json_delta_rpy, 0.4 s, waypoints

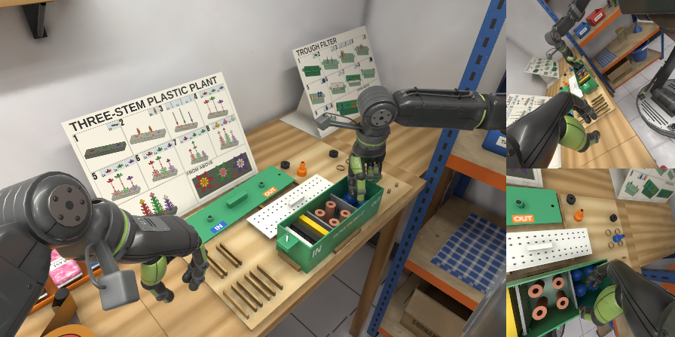R 396 -289 88, -37 31 -88, 55 -69 -47, 39, tips 15 19 124, 24 73 126, 6 73 126, -10 42 58, -22 41 52. L 388 183 201, -1 0 -100, -1 100 0, 20, tips 15 -30 124, 24 -64 126, 6 -65 126, -10 -40 66, -21 -39 60. Base. Camera 110 300 614, 59 -54 -60, -67 -74 0

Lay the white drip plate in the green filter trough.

{"right": {"position": {"x": 42.8, "y": 28.1, "z": 38.1}, "rotation": {"roll": -6.2, "pitch": -7.8, "yaw": 18.6}, "grip": 0.40, "thumb": {"thumb_x": 0.3, "thumb_y": 0.8, "thumb_z": 0.0}, "index": {"index_x": 0.0, "index_y": -0.6, "index_z": 0.0}, "middle": {"middle_x": 0.0, "middle_y": -0.2, "middle_z": -0.1}, "ring": {"ring_x": 0.0, "ring_y": -1.2, "ring_z": 5.0}, "little": {"little_x": 0.4, "little_y": -1.5, "little_z": 5.4}}, "left": {"position": {"x": 0.0, "y": 0.2, "z": 0.0}, "thumb": {"thumb_x": 0.1, "thumb_y": 0.1, "thumb_z": 0.0}, "index": {"index_x": 0.0, "index_y": 0.7, "index_z": 0.1}, "middle": {"middle_x": 0.0, "middle_y": -0.1, "middle_z": 0.0}, "ring": {"ring_x": 0.0, "ring_y": -0.1, "ring_z": -0.1}, "little": {"little_x": 0.3, "little_y": 0.0, "little_z": 0.0}}, "base": {"forward": -0.2, "left": -0.2, "turn_left": 0.0}}
